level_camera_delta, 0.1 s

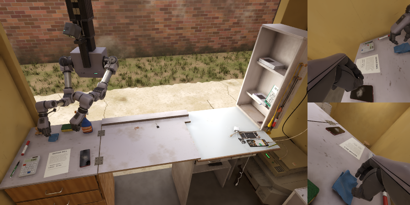R -819 1011 1034, 1 100 -1, 26 -2 -97, 28, tips 15 25 125, 22 69 126, 5 69 125, -11 40 66, -27 38 59. L -528 875 940, 0 100 0, 69 0 73, 0, tips 14 -43 124, 21 -53 126, 5 -51 125, -12 -41 60, -27 -39 55. Base. Camera 1086, 0 57 82, 100 0 0

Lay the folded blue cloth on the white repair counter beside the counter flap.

R501502505499502500491t501508498i500495499m500496499r500501498l500500499 L500500500t500497499i500502499m500500500r500500500l500500500 B500500500
